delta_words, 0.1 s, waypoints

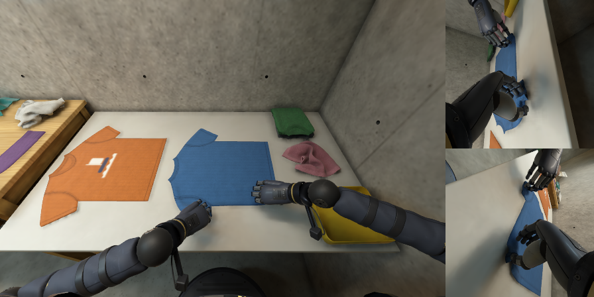R 158 594 284, 0 89 46, -100 0 0, 32, tips 15 23 124, 21 70 125, 4 71 125, -12 71 122, -27 73 109. L -91 596 205, -23 89 40, -87 0 -50, 33, tips 15 -23 124, 21 -71 125, 4 -71 125, -13 -70 122, -28 -73 109. Base. Head 0 49. Camera 622, 0 75 66, 100 0 0

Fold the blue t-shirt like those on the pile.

R right 1 tipaway 0 open 1t500499500i500501500m500501500r500499500l499499501 L right 1 tipaway 1 open 1t500501500i500500500m500500499r500500500l500500500 B500500501 E501500
